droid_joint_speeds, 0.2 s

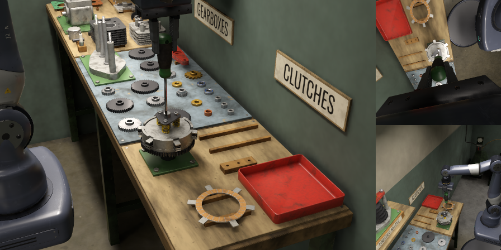R joints -12 12 84 0 84 100, 430 76 317, 0 -1 -100, -100 -3 0, 31. Torso joints 478. Base. Camera 83 -880 715, 33 79 -51, 92 -39 0

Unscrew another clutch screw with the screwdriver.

[0.01, 0.01, 0.05, 0.03, -0.05, 2.08, 0.81, 0.000, 0.000, 0.000, 0.00]
